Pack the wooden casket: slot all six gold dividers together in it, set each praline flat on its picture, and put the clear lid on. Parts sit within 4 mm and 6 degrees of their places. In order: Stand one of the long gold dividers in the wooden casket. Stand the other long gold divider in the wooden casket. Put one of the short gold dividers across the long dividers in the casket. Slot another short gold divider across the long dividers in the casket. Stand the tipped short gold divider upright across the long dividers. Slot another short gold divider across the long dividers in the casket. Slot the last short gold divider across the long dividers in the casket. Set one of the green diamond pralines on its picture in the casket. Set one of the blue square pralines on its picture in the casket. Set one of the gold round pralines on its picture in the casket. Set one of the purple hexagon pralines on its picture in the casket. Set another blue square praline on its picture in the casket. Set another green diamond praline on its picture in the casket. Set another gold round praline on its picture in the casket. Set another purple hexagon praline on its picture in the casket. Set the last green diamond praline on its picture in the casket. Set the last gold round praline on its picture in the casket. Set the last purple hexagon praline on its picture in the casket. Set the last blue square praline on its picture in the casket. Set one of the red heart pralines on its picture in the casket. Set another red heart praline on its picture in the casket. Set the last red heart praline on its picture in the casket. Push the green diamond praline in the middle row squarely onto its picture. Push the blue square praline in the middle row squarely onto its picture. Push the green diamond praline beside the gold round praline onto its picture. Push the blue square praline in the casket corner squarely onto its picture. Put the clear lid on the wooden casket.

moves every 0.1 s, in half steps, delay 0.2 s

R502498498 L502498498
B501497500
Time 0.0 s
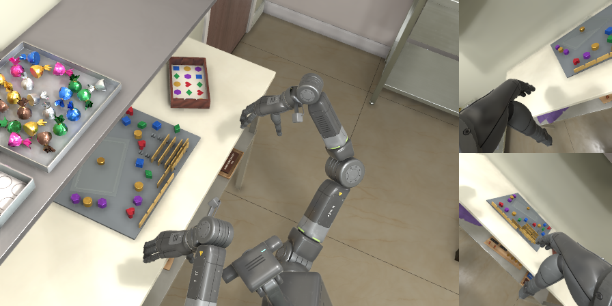C551 R566806524500600500402500521096t515488623i521606624m504606625r487607622l472604602e633816497 L501827421500600500598500479096t515512623i521394624m504394625r487393622l472396602e520813345

B505489499
R502498500 B511478498
B517467497
B521458496
B524451495
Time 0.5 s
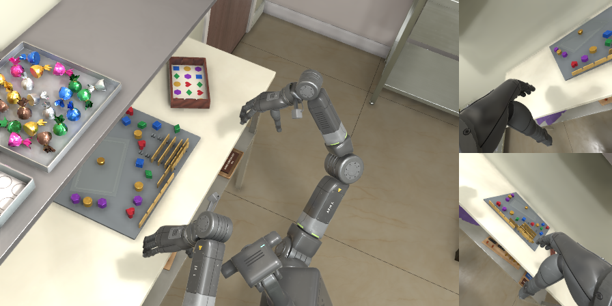C551 R564806532500600500402500521096t515488623i521606624m504606625r487607622l472604602e631816506 L499826429500600500598500479096t515512623i521394624m504394625r487393622l472396602e517813354

B527444494
B529440494
B529439494
B529439494
B528442494
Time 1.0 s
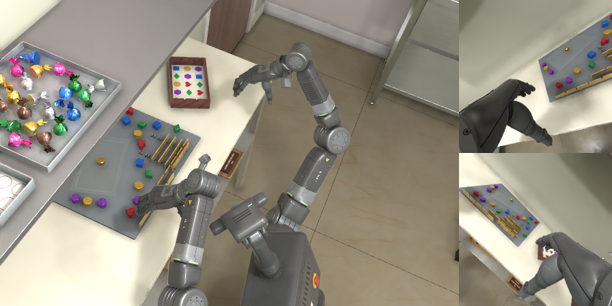C551 R559806566500600500403500523096t515488623i521606624m504606625r487607622l472604602e626816537 L492827464500600500597500477096t515512623i521394624m504394625r487393622l472396602e509813388

B527447495
B523455496
B519462496
B514471497
B508483498
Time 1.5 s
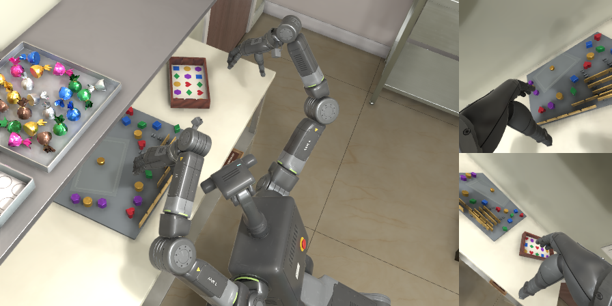C551 R555806595500600500403501525096t515488623i521606624m504606625r487607622l472604602e622816565 L487827495500600500597500475096t515512623i521394624m504394625r487393622l472396602e502813417

hold
hold
hold
hold
hold
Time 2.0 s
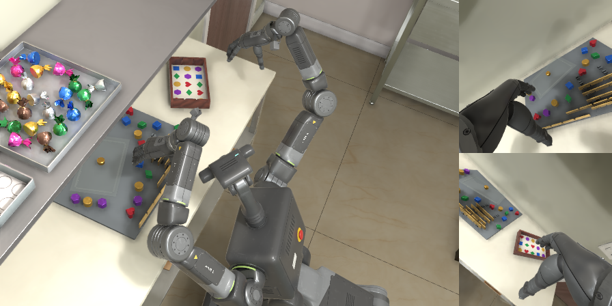C551 R555805599500600500403500525096t515488623i521606624m504606625r487607622l472604602e621816569 L486826499500600500597500475096t515512623i521394624m504394625r487393622l472396602e501813422

hold
hold
hold
hold
R506488497e501498510 L504488498e497500508
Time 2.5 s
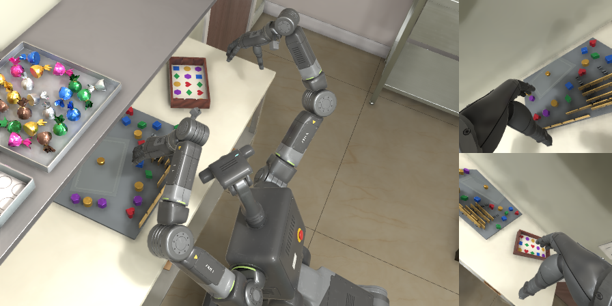C551 R555806600500600500403500525096t515488623i521606624m504606625r487607622l472604602e621816569 L486827500500600500597500475096t515512623i521394624m504394625r487393622l472396602e501813423

R508474497500500502500e504490518 L508472497500500502500e495492513
R512460497e510474521 L510456497e499480514
R512448495500500502500e512460519 L510446495e503470512
R508440495e509448515 L506438495500500502500e507464513
R502438496e507442511 L504438496e509462511
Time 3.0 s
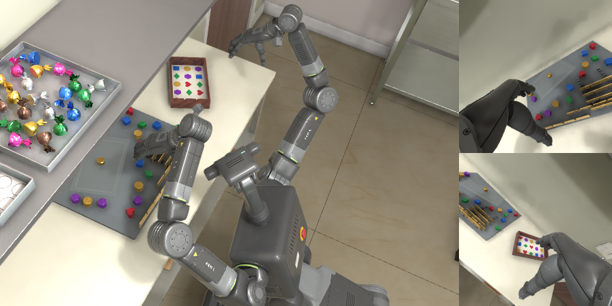C551 R557799600499600500403499525096t515488623i521606624m504606625r487607622l472604602e623811572 L488819500499600500597501475096t515512623i521394624m504394625r487393622l472396602e501809425

R500444498e509444509 L500446498e511460509
R500450498e513448509 L500452498e511460505
R500450498e513448507 L500450498e513460505
R500450496e513446505 L500450498e513460505
R500448496e511446505 L500450498e513460505
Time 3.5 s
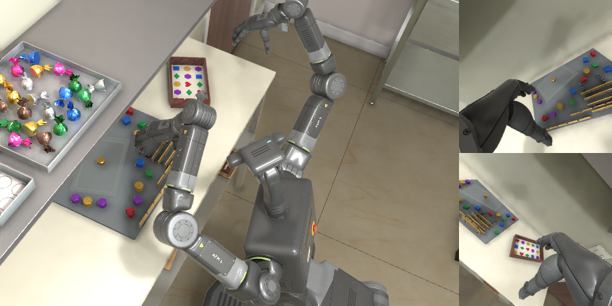C551 R557786600499600500403499525096t515488623i521606624m504606625r487607622l472604602e625797574 L488805499498600500597501475096t515512623i521394624m504394625r487393622l472396602e504799426

R500452496e511448505 L500454498e513462505
R498454498e511450505 L500456498e513464505
R498454500e508450503 L500456498e513464507
R498454498e508450503 L498456498e513464507
R500456498e508454503 L498458498502500498500e511466507
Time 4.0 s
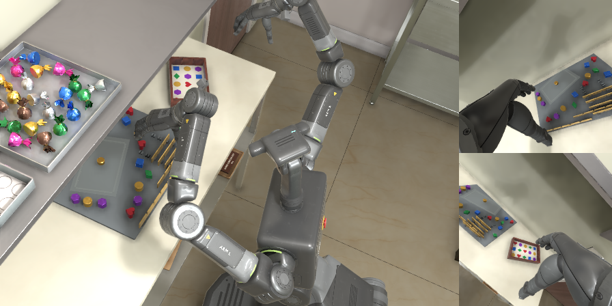C551 R557774600499600500403499525096t515488623i521606624m504606625r487607622l472604602e628783575 L488794499499600500597501475096t515512623i521394624m504394625r487393622l472396602e507789427

R498458496e507454505 L498460498e511470509
R496458498e502454504 L498460496e511472511
R496462498500500498500e503458506 L498464498500500500500e509476513
R496472498e507464509 L496474498e505482512
R496484498e505480510 Le501496512
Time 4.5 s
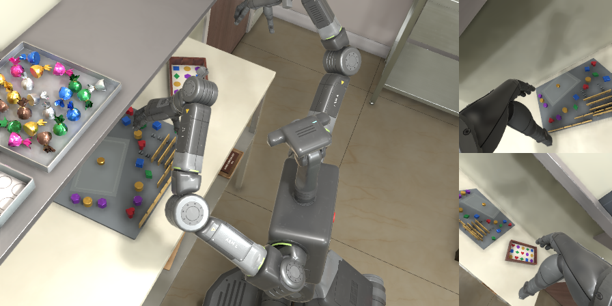C551 R556764600500600500403500525096t515488623i521606624m504606625r487607622l472604602e629772576 L487784500500600500597500475096t515512623i521394624m504394625r487393622l472396602e509782429

Re501496508 L498498498
R498500498 L498502498500500498500
hold
L502494496500500500500
hold
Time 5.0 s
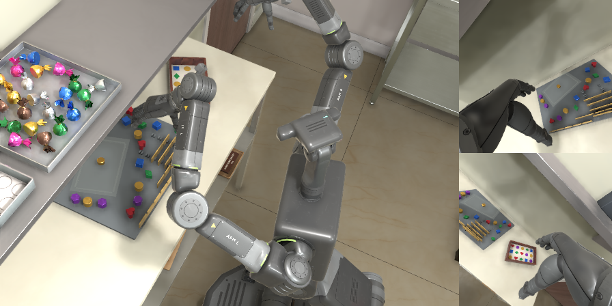C551 R555763600500600499403500525096t515488623i521606624m504606625r487607622l472604602e629769577 L486784500501600500597499475096t515512623i521394624m504394625r487393622l472396602e509782430

hold
Rr500498500
Ri501500500m501500500r500475500l501490505
Ri502500500m502500500r501445484l504460505
Rr502440459l507437484
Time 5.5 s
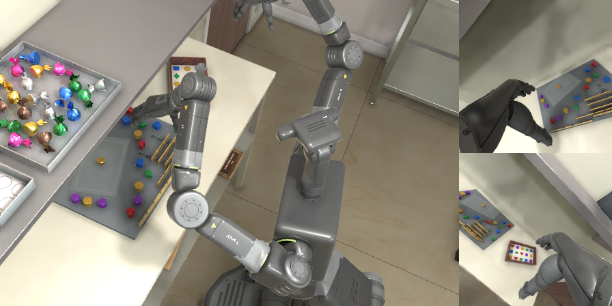C551 R555763600500600499403500525096t515488623i522605624m504606625r487592622l472599605e629769577 L486783500500600500597500475096t515512623i521394624m504394625r487393622l472396602e509782430

Ri502500500r503460446l506447458
Rr501486460l502474456
Rr501498482l501496471
hold
Rr500500498l501500496 L500498496
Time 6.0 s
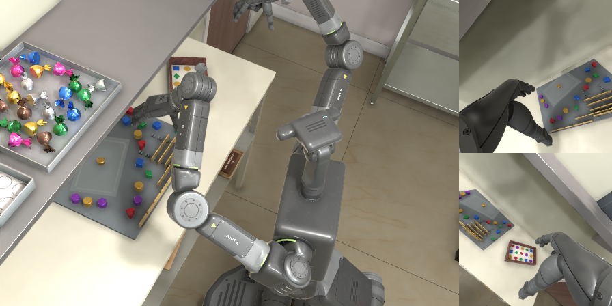C551 R555763600500600499403500525096t515488623i524605624m506606625r490540568l478539564e629769577 L486783500500600500597500475096t515512623i521394624m504394625r487393622l472396602e509782430

Rr500500499 L495502488502502498500
Rl500501499 L488506477504506496500e489504473
R502496496 L476512456507512493500e480504442
L464516437509516491500e477508410
L456522418513518491500e477512386
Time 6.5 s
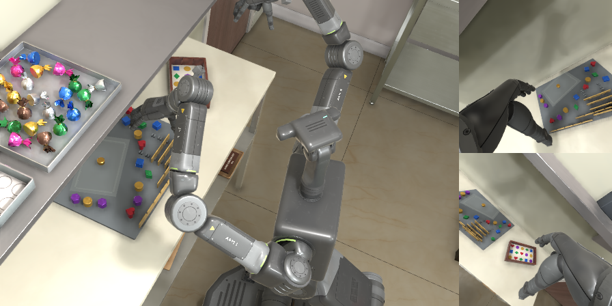C551 R555763600500600499403500525096t515488623i524605624m506606625r490540566l479539560e629769577 L484785496503600502596498471096t515512623i521394624m504394625r487393622l472396602e507783424

L455528408515518491500e482520375
L458534399516518495500e486538373
L462536395516518497500
L468534395514516501500
L474534392512514503500
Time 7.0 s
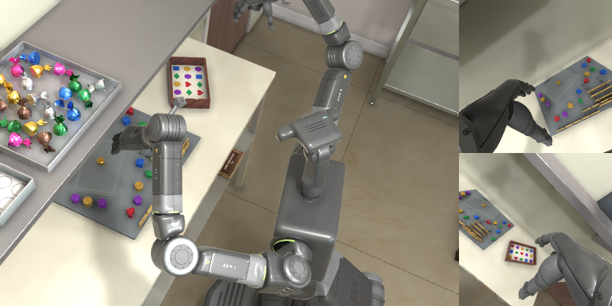C551 R555763600500600499403500525096t515488623i524605624m506606625r490540566l479539560e629769577 L473792475510599513590497456096t515512623i521394624m504394625r487393622l472396602e503790395

L482536389511510505500
L488536389507510507500
L495536388505508510500
L502536391503508512500
L507532403499506512500
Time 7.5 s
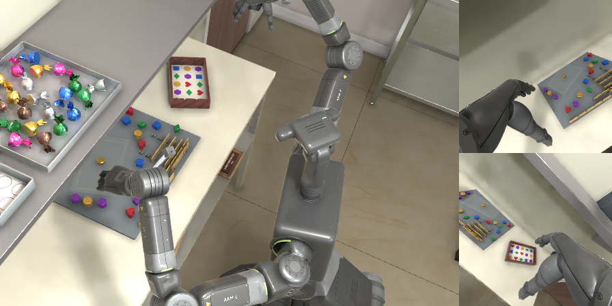C551 R555763600500600499403500525096t515488623i524605624m506606625r490540566l479539560e629770577 L469802449506598520585505448096t515512623i521394624m504394625r487393622l472396602e507806369

L510526419497504510500
L511516443497502508500
L507510465496502504500
L503504486498502502500
hold
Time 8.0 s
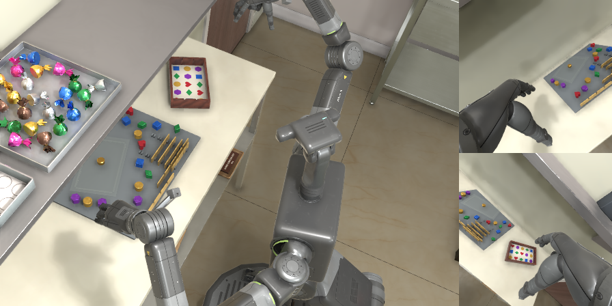C551 R555763600500600499403500525096t515488623i524605624m506606625r490540566l479539560e629770577 L470808431499598518583512445096t515512623i521394624m504394625r487393622l472396602e516813353

hold
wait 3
L500498498
L500496496
hold
hold
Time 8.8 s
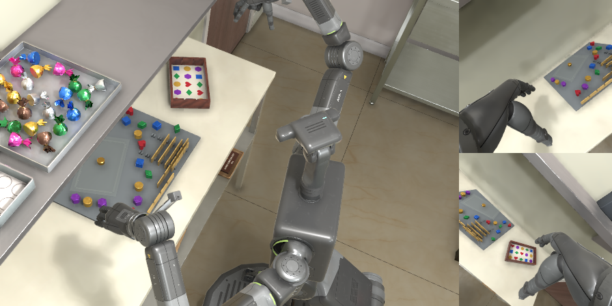C551 R555763600500600500403500525096t515488623i524605624m506606625r490540566l479539560e629769577 L470808430499598518582511444096t515512623i521394624m504394625r487393622l472396602e517813353

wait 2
R502502502500502500500
R505512510496504500500
R510526519492510501500
R513542529486514501500e518532516
R513558535482518502500e522544522
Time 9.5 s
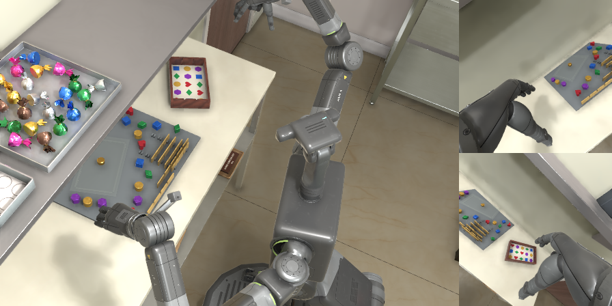C551 R556765602500600497404501528096t515488623i524605624m506606625r490540566l479539560e630772578 L470808430499598518582511444096t515512623i521394624m504394625r487393622l472396602e517813353

R512576537478520502500e523560528
R503594536474522502500e519574532
R491608529470522503500e511586535
R473618517468520501500e501594536
R456624498468516499500e487600537
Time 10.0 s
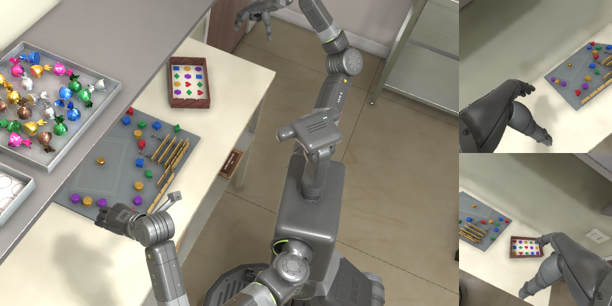C551 R557785610496597478410506544096t515488623i524605624m506606625r490540566l479539560e635787585 L470808430499598518582511444096t515512623i521394624m504394625r487393622l472396602e517813353

R433626476468512497500e471602535
R411626450468506497500e449604535 L500500498
R392616424470500497500e434600528
R377602393472494497500e414592524
R373584365478488496500e399576516
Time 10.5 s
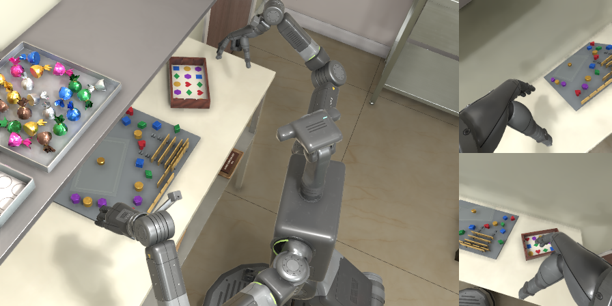C551 R540816601494587452414520547096t515488623i524605624m506606625r490540566l479539560e626812594 L470808430499598518582511444096t515512623i521394624m504394625r487393622l472396602e517812353

R372558339484484498500e384560507
R383540320488480497500e375544498
R397524305494478499500e370524488
R419512303500476500500e378504481
R441504305504476502500e383490475
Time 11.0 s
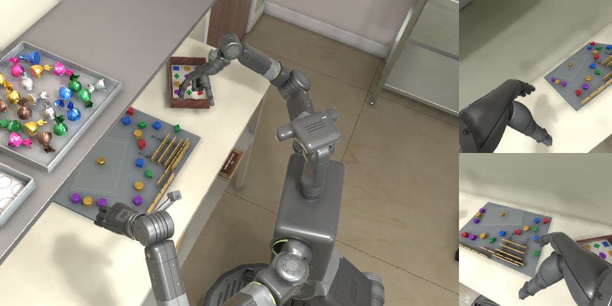C551 R510831562505580440410529531096t515488623i524605624m506606625r490540566l479539560e597826595 L470808430499598518582511444096t515512623i521394624m504394625r487393622l472396602e517813353

R465500316508478501500e393478470
R480500329510480503500e400470465
R494498350513482505500e414464464
R504502373511482505500e428464465
R512502396510486503500e443464467
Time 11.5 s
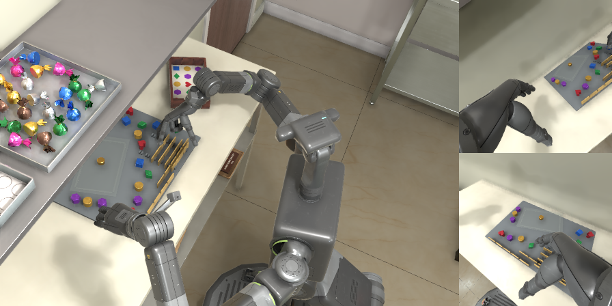C551 R501832515515585450404525515096t515488623i524605624m506606625r490540566l479539560e570820587 L470808430499598518582511444096t515512623i521394624m504394625r487393622l472396602e517813353

R515504420510488503500e455468472
R513502443508492503500e466474475
R511504463504494502500e481482486
R506500483502498502500e491492493
R504500496
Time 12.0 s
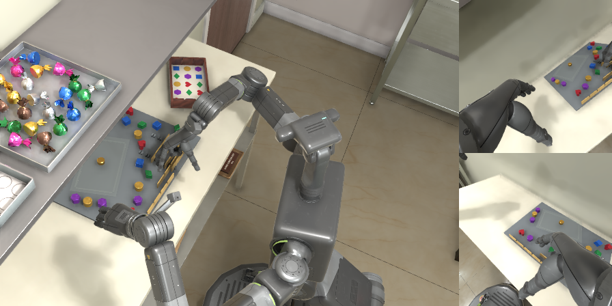C551 R503833499517589457403523509096t515488623i524605624m506606625r490540566l479539560e560813581 L470808430499598518582511444096t515512623i521394624m504394625r487393622l472396602e517813353

hold
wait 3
R504496502
hold
R504496502
hold
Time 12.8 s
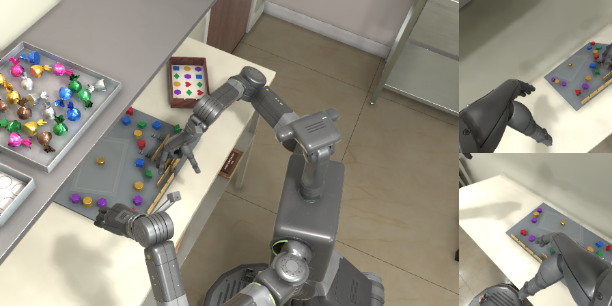C551 R504833498517589457403522508096t515488623i524605624m506606625r490540566l479539560e559813580 L470808430499598518582511444096t515512623i521394624m504394625r487393622l472396602e517812353

hold
Rt500505501i500491501m500494500
Rt500511501i500486501m500489500
Rt500511501i500486501m500488500
Rt500513500i500489500m500488500
Rt500512500i500489500m500488500
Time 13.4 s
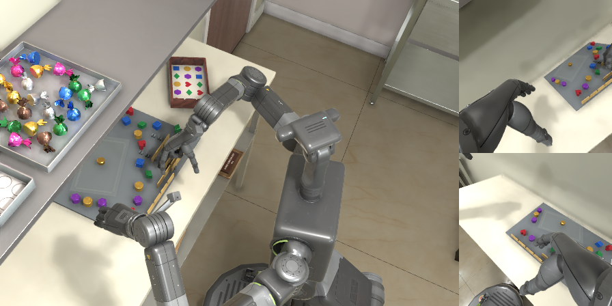C551 R504833498517589457403522508082t515497624i524592626m506597625r490540566l479539560e559813580 L470808430499598518582511444096t515512623i521394624m504394625r487393622l472396602e517812353

Rt500513500i500489500m500488500
Rt500513500i500489500m500488500
Rt500512500i500488500m500488500
Rt500510500i500488500m501488500
Rt500509500i500487500m501488500
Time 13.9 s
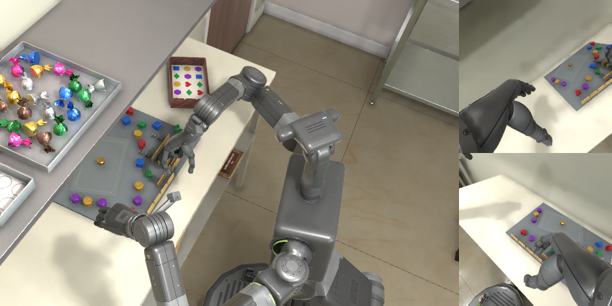C551 R504833498517589457403522508047t515516624i524576626m506579625r490540566l479539560e559813580 L470808430499598518582511444096t515512623i521394624m504394625r487393622l472396602e517812353

Rt500509500m500488500
Rt500510500i500493500m500493500
Rt500509500m500494500
Rt500502499i500496499m500497499
Rt501510497i499493498m499492498r500501498l500500498
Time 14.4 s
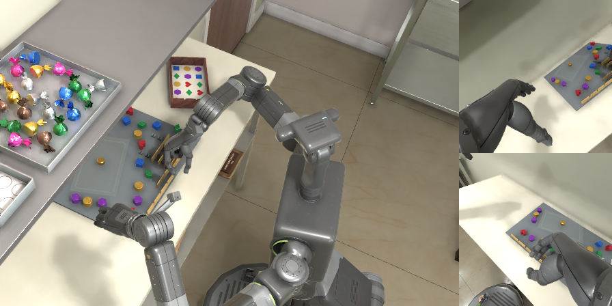C551 R504833498517589457403522508018t515529624i524562626m506564626r490540566l479539560e559813580 L470808430499598518582511444096t515512623i521394624m504394625r487393622l472396602e517812353

Rt500502500i500500499m500499500r500501500l501500500
Rt500507498i499497499m500497499r500500499l500500499
Rt499496502i500504501m500502501r500500501l500500501
Rt500501500i500500501m500499500
Rt501506498i500497499m500496498r500500498l500500498
Rt500499500i500501500m500501500r500500501l501500500
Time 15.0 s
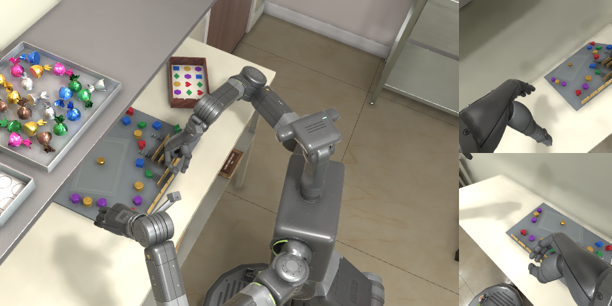C551 R504833498517589457403522508011t515534624i523560625m506560625r490540566l478539560e559813580 L470808430499598518582511444096t515512623i521394624m504394625r487393622l472396602e517812353

hold
Rt499495502m500504502
hold
hold
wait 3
R502498500
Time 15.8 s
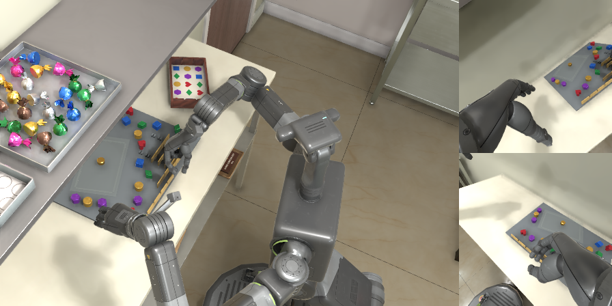C551 R504833498517589457403522508013t515533624i523560625m506561625r490540566l479539560e559813580 L470808430499598518582511444096t515512623i521394624m504394625r487393622l472396602e517812353

R500498498502502502500
R496498496506504503500
R491498495511506505500
R487496493515510507500
R483494492517512510500
R481496490519514510500
R481496490519512510500
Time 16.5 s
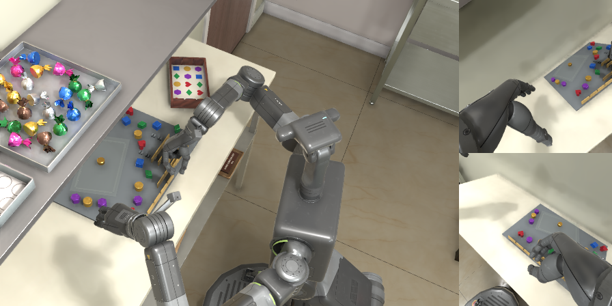C551 R501833498511592464403518515013t515533624i523560625m506561625r490540566l479539560e555810577 L470808430499598518582511444096t515512623i521394624m504394625r487393622l472396602e517812353

R481498490519512508500
R481498490521514508500
R481508490521514508500
R481524490521514508500
R481548490521512508500
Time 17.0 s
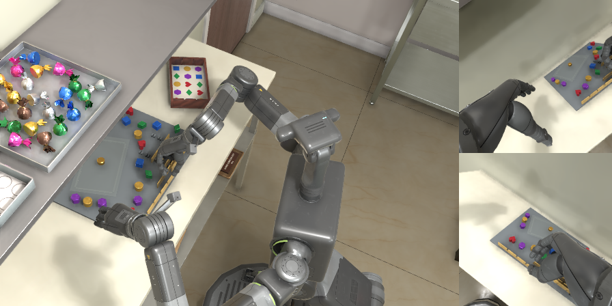C551 R495834495500598481405506529013t515533624i523560625m506561625r490540566l479539560e548804569 L470808430499598518582511444096t515512623i521394624m504394625r487393622l472396602e517812353

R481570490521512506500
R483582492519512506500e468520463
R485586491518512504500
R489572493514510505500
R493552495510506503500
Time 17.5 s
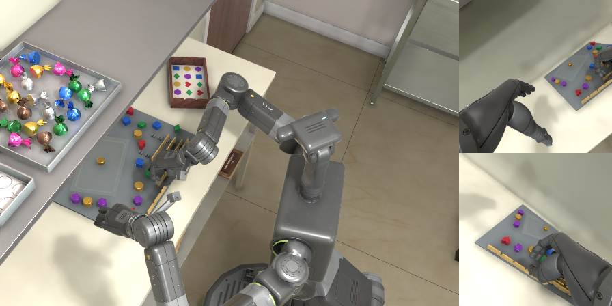C551 R490850493494600498408495539013t515533624i523560625m506561625r490540566l479539560e540807560 L470808430499598518582511444096t515512623i521394624m504394625r487393622l472396602e517813353

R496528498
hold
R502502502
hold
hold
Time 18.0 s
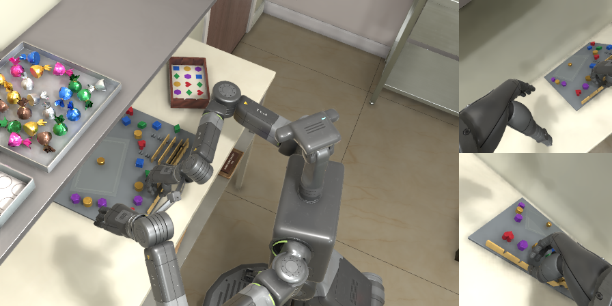C551 R488858493493600503409492541013t515533624i523560625m506561625r490540566l479539560e538811557 L470808430499598518582511444096t515512623i521394624m504394625r487393622l472396602e517813353

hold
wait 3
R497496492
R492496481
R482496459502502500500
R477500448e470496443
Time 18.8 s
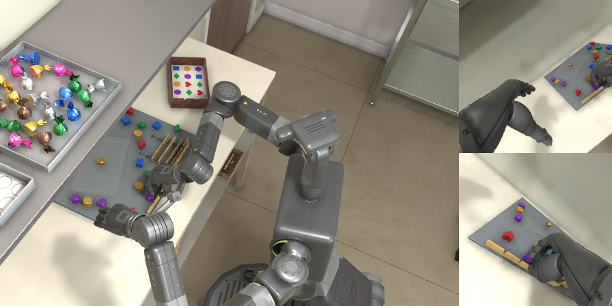C551 R488858492493600503409492541013t515533624i523560625m506561625r490540566l479539560e537811555 L470808430499598518582511444096t515512623i521394624m504394625r487393622l472396602e517813353

R479502452e475496448
R487502467
R497500486
R500498496
hold
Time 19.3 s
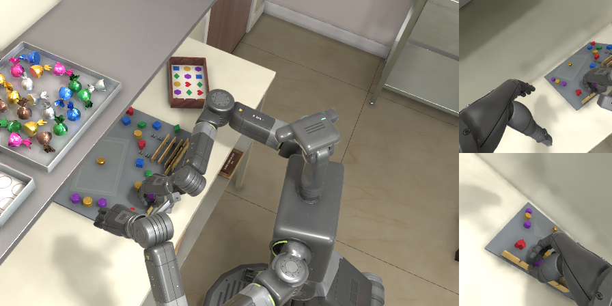C551 R483859481493600504410492542013t515533624i523560625m506561625r490540566l479539560e532810545 L470808430499598518582511445096t515512623i521394624m504394625r487393622l472396602e517813353

hold
hold
hold
hold
hold
R504510502
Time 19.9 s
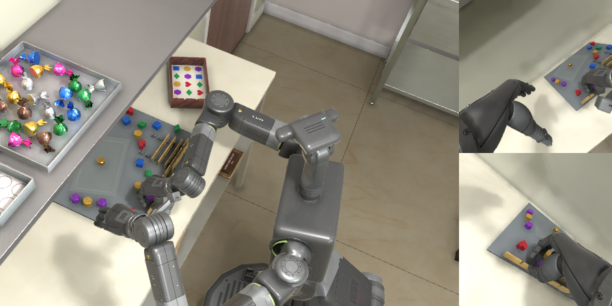C551 R483859481493600504410492542013t515533624i523560625m506561625r490540566l479539560e532810545 L470808430499598518582511444096t515512623i521394624m504394625r487393622l472396602e517813353

R504522502498500502500
R504530502
R502528502
R502522502
R500512500
R502504500
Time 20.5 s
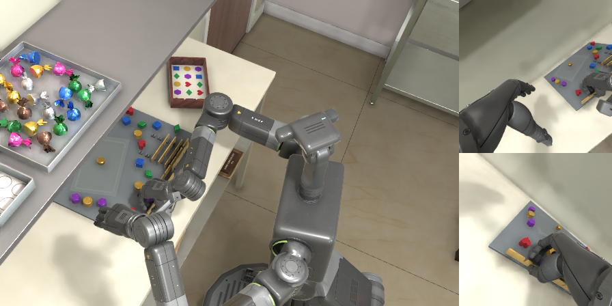C551 R483865481492600503410492542013t515533624i523560625m506561625r490540566l479539560e532815546 L470808430499598518582511444096t515512623i521394624m504394625r487393622l472396602e517813353

hold
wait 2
Rt500503500i500498500m500497500
R502498502t500505500i500496500m500495500
Rt500505500m500495500
Rt500505500i500496500m500495500
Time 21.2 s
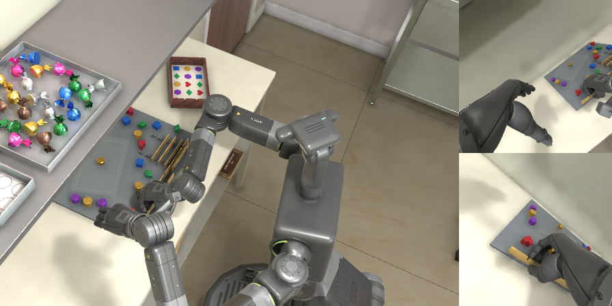C551 R483866481492600503410492542010t515534624i523560625m506560625r490540566l479539560e531815545 L470808430499598518582511444096t515512623i521394624m504394625r487393622l472396602e517813353

Rt500504500i500496500m500495500
Rt500504500i500496500m500495500
Rt500500499i500495500m500499500
Rt500505498i500499499m500498498r500500499
Rt501511496i499498498m500496497r500500497l500500498
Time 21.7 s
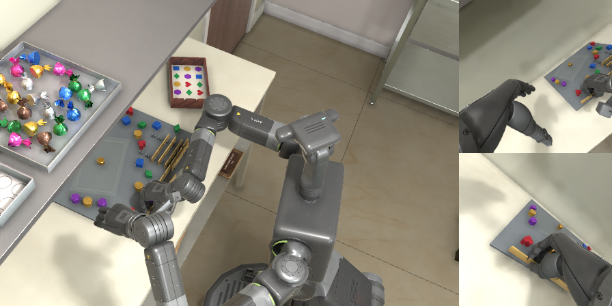C551 R483866481492600503410492542000t515538625i524554626m506553626r490540566l479539560e531815545 L470808430499598518582511444096t515512623i521394624m504394625r487393622l472396602e517813353

Rt502516495i499497498m500494497
Ri499495498r500500497l500500497
R502498502t501512496r500500497
Rm499493497r500500497l501500498
Rr500500497l501501498
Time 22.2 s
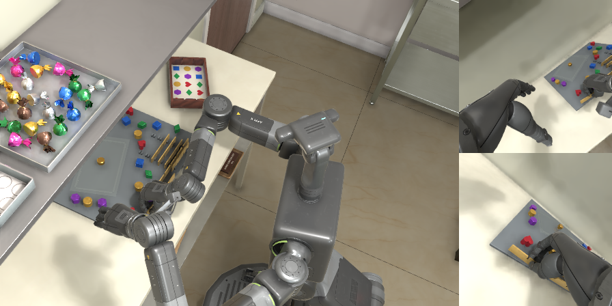C551 R483866481492600503410492542000t516541624i524555625m507554626r490540563l479539557e531815545 L470808430499598518582511444096t515512623i521394624m504394625r487393622l472396602e517813353

R502494502
R502484502r500500497l500500498
R502468502
R503444506m499493496r500501497l500500498e504466504
R505426514500498500500e509456511
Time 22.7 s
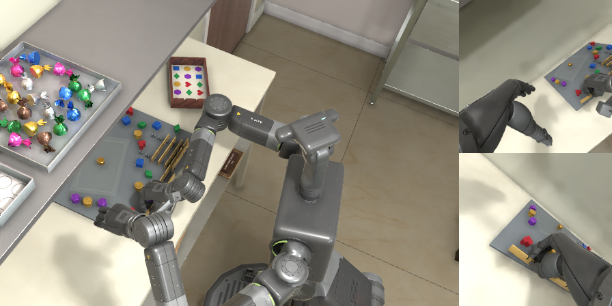C551 R483864481492600503410492542000t516541624i524555625m507553626r490540559l479540554e532814546 L470808430499598518582511444096t515512623i521394624m504394625r487393622l472396602e517813353

R509428535500496500500e519460532
R514448559500492500500r499501499l500501499e531476557
R514472589500490500500e548490584
R518488609500488500500e566502602
R521498621500488500500r500501499l500501499e578510605
